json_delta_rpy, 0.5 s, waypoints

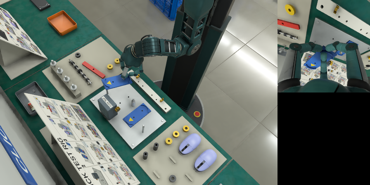R 296 -157 112, 27 -11 -96, 37 93 0, 11, tips 0 -13 136, 13 7 137, -11 6 135. Base. Camera 819 212 1051, -44 -25 -86, -54 84 3

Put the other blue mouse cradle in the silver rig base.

{"arm": {"position": {"x": 6.3, "y": 26.9, "z": -68.2}, "rotation": {"roll": 4.9, "pitch": 7.2, "yaw": 15.7}, "grip": 0.00, "thumb": {"thumb_x": 0.0, "thumb_y": 6.0, "thumb_z": -4.0}, "index": {"index_x": -12.0, "index_y": -2.0, "index_z": -7.0}, "middle": {"middle_x": 10.0, "middle_y": -4.0, "middle_z": -6.9}}}
